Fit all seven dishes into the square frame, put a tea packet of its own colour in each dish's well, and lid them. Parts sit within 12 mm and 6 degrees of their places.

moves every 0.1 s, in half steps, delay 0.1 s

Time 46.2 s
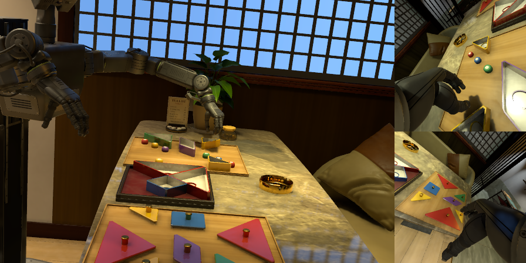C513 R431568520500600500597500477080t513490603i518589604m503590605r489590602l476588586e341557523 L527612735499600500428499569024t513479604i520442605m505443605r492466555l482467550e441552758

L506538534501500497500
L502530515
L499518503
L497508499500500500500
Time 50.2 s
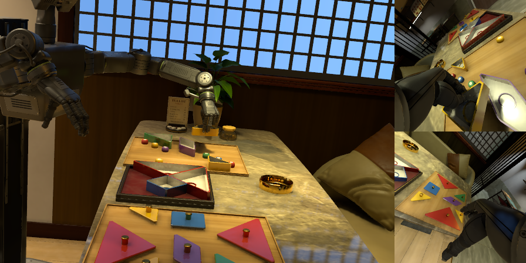C513 R431568520500600500597500477080t513490603i518589604m503590605r489590602l476588586e341557523 L517608714501600500479500598000t512467604i520459605m506457605r492465548l482466543e445550755

L436500361500562500500e538496465
L436500361500562500500e545498459
L435500362499562503500e552496447
L435498362499562503500e555498441
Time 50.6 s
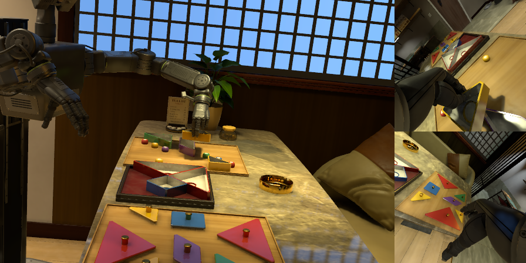C513 R431568520500600500597500477080t513490603i518589604m503590605r489590602l476588586e341557523 L507608691501600501515499599000t512467604i520459605m506457605r492464547l482465543e452549749

L436498361498560501500e561500428
L436498361498560501500e562500418
L435500362498560501500e562500409
L436500364498560501500e560502398
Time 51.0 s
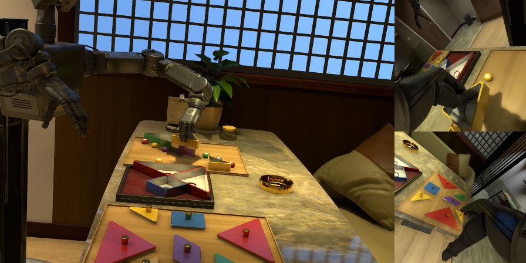C513 R431568520500600500597500477080t513490603i518589604m503590605r489590602l476588586e341557523 L496608667500600500548500587000t512467604i520459605m506457605r492464547l482465543e462549736

L437498365500560500500e555502390
L437498365499560498500e552506374
L437498365499560498500e544506365
L437498365498560501500t509460472e533496358
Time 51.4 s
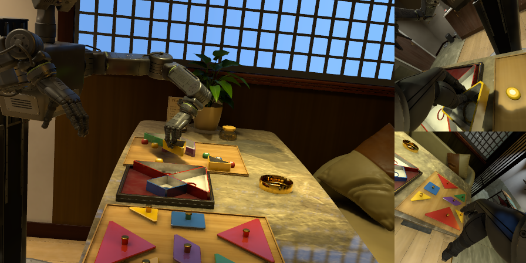C513 R431568519500600500597500477080t513490603i518589604m503590605r489590602l476588586e341557523 L486608644500600501576499565000t512467604i520459605m506457605r492464547l482465543e471550717

L441502377498562501500e524490347
L447506390498564501500e511482346
L456510408497562499500e500492362
L464516426499554498500e491490377
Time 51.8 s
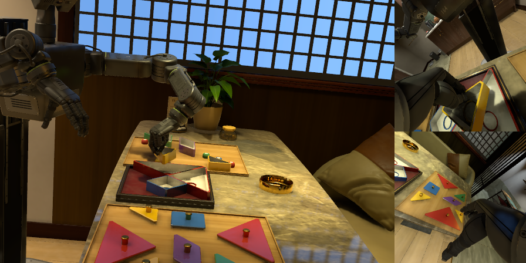C513 R431568519500600500597500477080t513490603i518589604m503590605r489590602l476588586e341557523 L477609623499600500594500533000t512467604i520458605m506457605r492464547l482465543e474547691

L475520447499544498500e486492401
L484520465499534498500e484482423
L490516480499524498500e486482446
L495512491499516498500e490488464
